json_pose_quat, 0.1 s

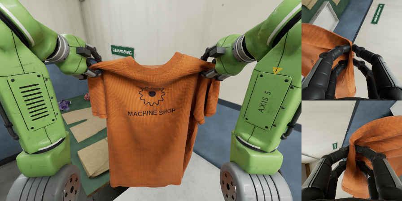R 574 -182 762, 89 12 -44, -45 8 -89, 0, tips 18 -4 147, 18 11 147, -18 5 146, -18 -5 148. L 575 180 763, 89 -12 -44, 45 8 89, 0, tips 18 5 148, 18 -10 148, -18 -6 148, -18 5 146. Base. Head 0 26. Camera 127 0 862, 90 0 -44, 0 -100 0
{"right": {"position": [0.574, -0.182, 0.762], "rotation": [0.422, -0.597, 0.602, -0.319], "gripper": 0.000, "thumb": [0.018, -0.004, 0.147], "index": [0.018, 0.011, 0.147], "middle": [-0.018, 0.005, 0.146], "ring": [-0.018, -0.005, 0.148]}, "left": {"position": [0.575, 0.180, 0.763], "rotation": [0.424, 0.599, 0.600, 0.319], "gripper": 0.000, "thumb": [0.018, 0.005, 0.148], "index": [0.018, -0.010, 0.148], "middle": [-0.018, -0.006, 0.148], "ring": [-0.018, 0.005, 0.146]}, "base": [0.000, 0.000, 0.000], "head": [-0.001, 0.451]}

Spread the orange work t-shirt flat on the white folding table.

{"right": {"position": [0.573, -0.182, 0.763], "rotation": [0.423, -0.598, 0.602, -0.320], "thumb": [0.019, 0.029, 0.124], "index": [0.018, -0.035, 0.113], "middle": [-0.018, -0.038, 0.112], "ring": [-0.018, 0.040, 0.110]}, "left": {"position": [0.574, 0.180, 0.764], "rotation": [0.425, 0.598, 0.600, 0.319], "thumb": [0.018, -0.031, 0.122], "index": [0.018, 0.039, 0.109], "middle": [-0.018, 0.041, 0.109], "ring": [-0.018, -0.039, 0.111]}}
